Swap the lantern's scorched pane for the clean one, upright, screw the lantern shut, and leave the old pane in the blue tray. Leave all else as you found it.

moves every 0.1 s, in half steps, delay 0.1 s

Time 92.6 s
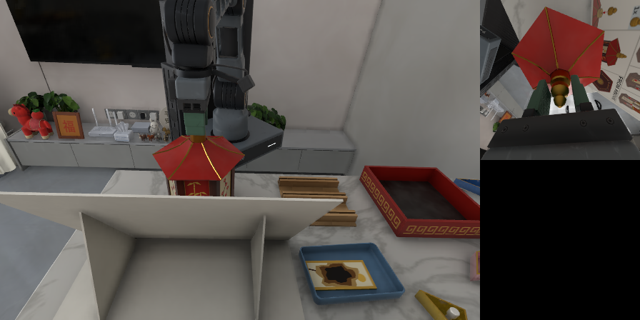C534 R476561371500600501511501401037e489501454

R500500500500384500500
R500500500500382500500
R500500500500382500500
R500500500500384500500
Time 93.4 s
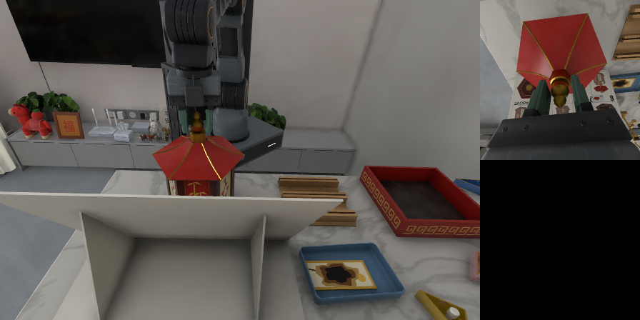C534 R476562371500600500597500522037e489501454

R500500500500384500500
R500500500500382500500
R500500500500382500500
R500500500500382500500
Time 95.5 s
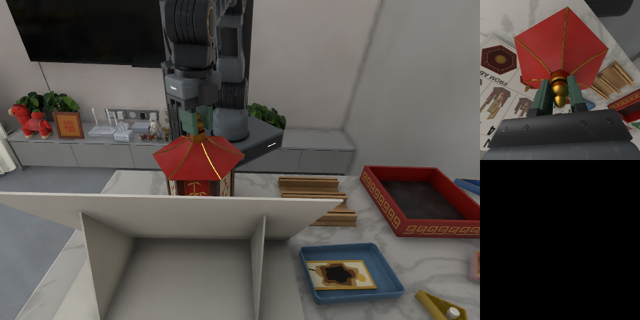C534 R476562371500600500580500560027e489501454

R500500500500618500500
R500500500500618500500
R500500500500616500500
R500500500500616500500
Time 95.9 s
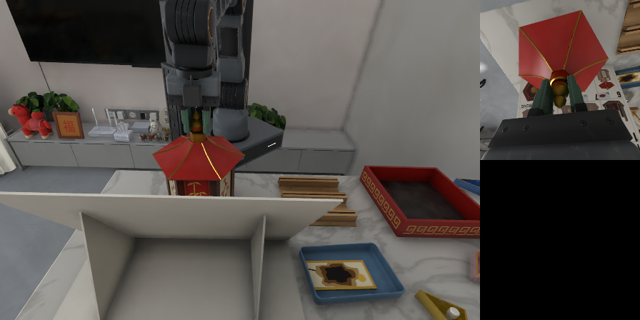C534 R476562371500600500600500490027e489501454

R500500500500618500500
R500500500500618500500
R500500500500618500500
R500500500500618500500
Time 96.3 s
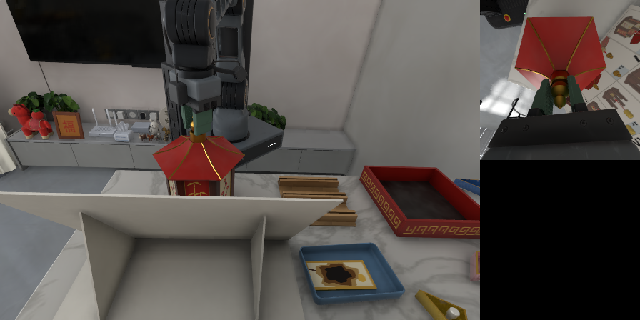C534 R476562371500600501559501419027e489501454

R500500500500616500500
R500500500500616500500
R500500500500618500500
R500500500500618500500
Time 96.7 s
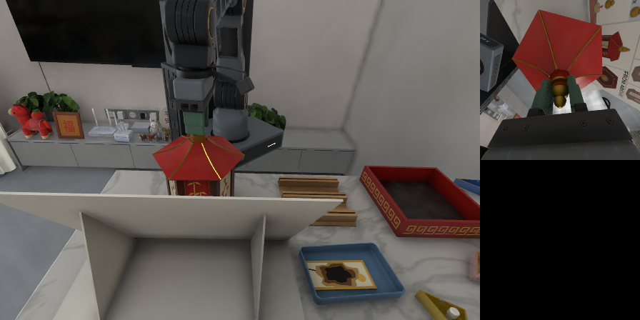C534 R476562371500600501479501402027e489501454

R500500500500618500500
R500500500500618500500
R500500500500618500500
R500500500500610500514
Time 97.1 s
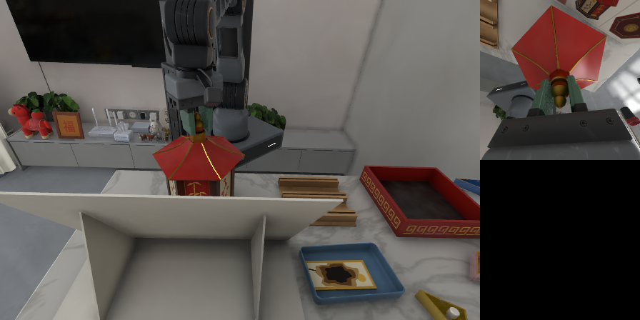C534 R476562371500600501408501460027e489501454

R500500500500570500510
hold
R500500500500504500500
hold
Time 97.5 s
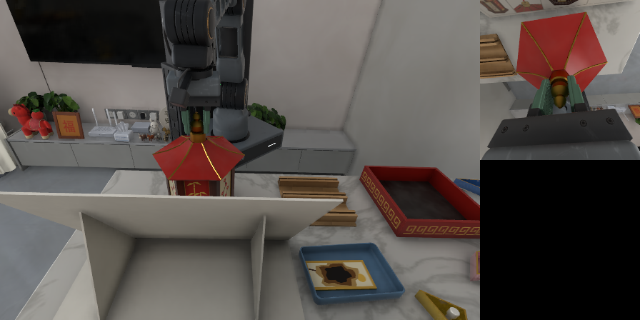C534 R476562371500600501400500490032e489501454

hold
R500500500500492500500
R500500500500452500500
R500500500500410500500
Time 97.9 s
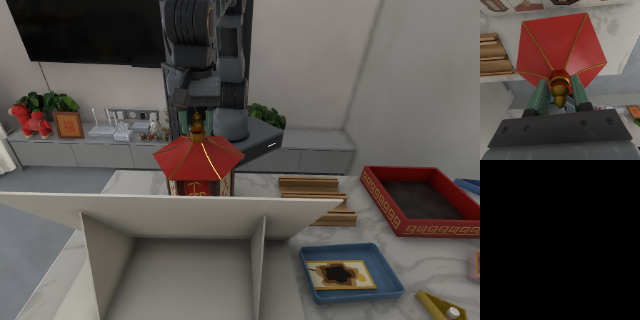C534 R476562371500600501401500485037e489501454

R500500500500388500500
R500500500500384500500
R500500500500382500500
R500500500500382500500
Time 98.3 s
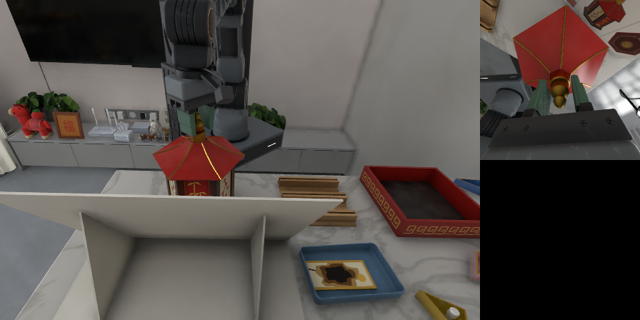C534 R476562371500600501441501419037e489501454

R500500500500382500500
R500500500500384500500
R500500500501384499500
R500498500501382499500
